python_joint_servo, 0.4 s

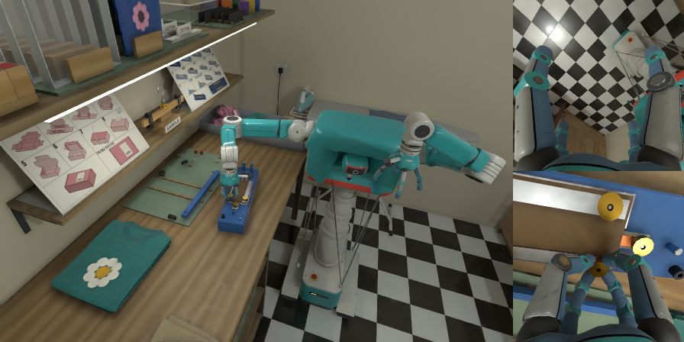R joints 24 87 -15 107 -90 95 -127, 384 -491 910, 1 0 -100, 89 -46 0, 15, tips 0 -15 123, 15 0 123, 0 14 123, -14 0 123. L joints 106 47 -52 94 -67 116 -11, 399 131 1164, 1 0 -100, 0 -100 0, 126, tips 0 73 123, 73 0 123, 0 -73 123, -73 0 123. Torso joints 385. Base. Camera 1323 -93 1773, -78 -23 -58, -31 95 4
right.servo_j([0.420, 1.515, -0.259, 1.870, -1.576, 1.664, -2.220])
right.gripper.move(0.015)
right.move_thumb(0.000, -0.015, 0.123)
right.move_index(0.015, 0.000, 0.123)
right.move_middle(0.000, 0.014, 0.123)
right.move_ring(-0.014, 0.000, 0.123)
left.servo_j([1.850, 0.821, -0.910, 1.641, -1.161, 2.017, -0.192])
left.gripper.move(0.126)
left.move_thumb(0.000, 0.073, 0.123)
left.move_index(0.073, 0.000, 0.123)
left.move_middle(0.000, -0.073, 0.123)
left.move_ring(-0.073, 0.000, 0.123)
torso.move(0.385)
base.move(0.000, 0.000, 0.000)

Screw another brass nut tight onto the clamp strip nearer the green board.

right.servo_j([0.419, 1.522, -0.264, 1.876, -1.575, 1.654, -1.505])
right.gripper.move(0.000)
right.move_thumb(0.001, -0.001, 0.115)
right.move_index(0.001, 0.001, 0.116)
right.move_middle(0.004, -0.007, 0.110)
right.move_ring(0.000, 0.001, 0.116)
